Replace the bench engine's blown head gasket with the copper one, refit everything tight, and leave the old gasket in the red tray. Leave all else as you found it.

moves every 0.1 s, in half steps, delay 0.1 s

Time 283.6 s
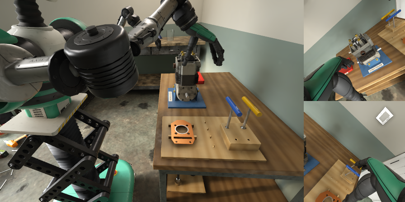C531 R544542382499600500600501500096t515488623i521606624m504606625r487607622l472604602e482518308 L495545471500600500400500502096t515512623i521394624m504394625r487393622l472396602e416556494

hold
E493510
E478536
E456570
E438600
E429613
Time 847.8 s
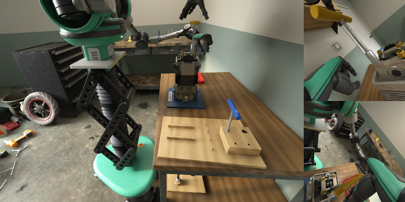C531 R554512462499600501436499576096t513472616i524628612m504635617r485630611l467615594e512479391 L577551465526580446470560574006t515468624i515438625m506456574r490460566l478461560e481540532

R500526498
hold
hold
hold
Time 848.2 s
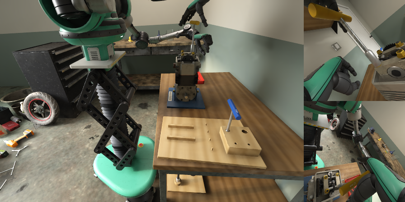C531 R554516462499600501436499577096t513472616i524628612m504635617r485630611l467615594e512480390 L577551465525580446470560574006t515468624i515438625m506456574r490460566l478461560e481541532

hold
hold
hold
Rt504500501i500499501m500496502r500498501
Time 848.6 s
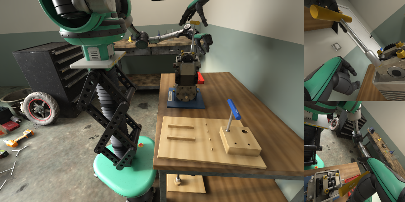C531 R554516462500600501436499577096t513472616i524628612m504635617r485630611l467615594e512480390 L577551465526580446470560574006t515468624i515438625m506456574r490460566l478461560e481540532

Rt502510505i498486509m500484508r502483509
Rt500520507i498482510m500480509r502481510
Rt498528506i499481509m499479508r500480508
Rt498533505i501480507m498479505r498480506
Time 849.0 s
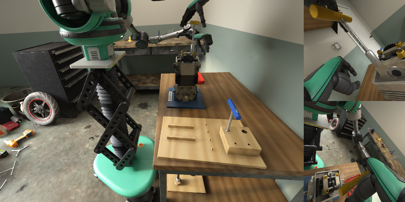C531 R554516462500600501436499577096t515483621i522616620m504621624r487616619l467615594e512480390 L577551465526580446470560574006t515468624i515438625m506456574r490460566l478461560e481541532

Rt499540502i503480505m498479503r496479504
Rt501534500i502479503m499479501r498479502
Rt501524498i500479501m501479499r500479500
Rt503525495i498480500m501479498r501480499
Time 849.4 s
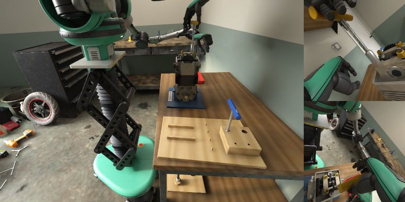C531 R554516462500600501436499577050t513526627i524590627m502593629r483591625l467615594e512480390 L577551465526580446470560574006t515468624i515438625m506456574r490460566l478461560e481541532

Rt504526493i498480498m501480496r502480497
Rt505526491i498480496m501481494r502481496
Rt505520492i498481494m501482493r503481495
Rt504513494i498481492m501484494r503482494
